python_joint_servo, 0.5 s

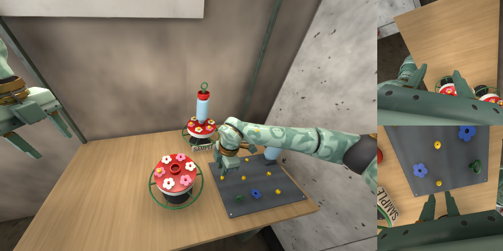R joints 87 35 -93 105 -131 101 -62, 458 -139 76, 0 0 -100, -98 -19 0, 23. L joints 129 72 -95 119 -120 134 -109, 379 339 317, 1 0 -100, 95 -32 1, 60. Torso joints 321. Base. Head 0 38. Camera 159 0 542, 79 0 -61, 0 -100 0
right.servo_j([1.525, 0.617, -1.621, 1.828, -2.292, 1.757, -1.082])
right.gripper.move(0.023)
left.servo_j([2.247, 1.254, -1.663, 2.070, -2.091, 2.344, -1.904])
left.gripper.move(0.060)
torso.move(0.321)
base.move(0.000, 0.000, 0.000)
head.move(0.000, 0.661)

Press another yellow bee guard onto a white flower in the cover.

right.servo_j([1.461, 0.639, -1.637, 1.794, -2.318, 1.687, -1.084])
left.servo_j([2.246, 1.254, -1.663, 2.070, -2.092, 2.343, -1.903])
head.move(-0.003, 0.661)
